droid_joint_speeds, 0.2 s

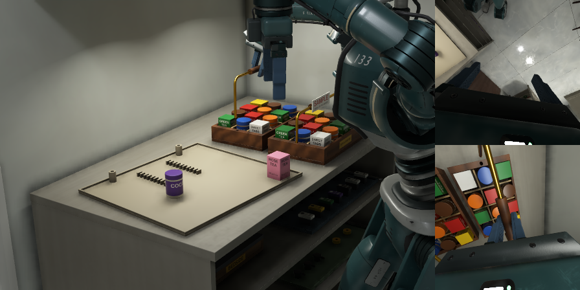R joints 80 116 -79 92 -91 75 -74, 249 -696 209, 24 -20 -95, 74 -60 31, 17. L joints 148 57 -108 106 -51 111 -128, 334 269 437, 0 0 -100, 0 100 0, 110. Torso joints 435. Base. Camera 505 1489 776, -5 -94 -35, -100 7 -3

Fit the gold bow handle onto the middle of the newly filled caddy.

[0.00, 0.05, -0.05, -0.02, 0.03, -0.06, -0.12, 1.00, 0.01, 0.01, 0.00, 0.01, 0.01, 0.00, 0.01, 0.00, 0.000, 0.000, 0.000, 0.00]
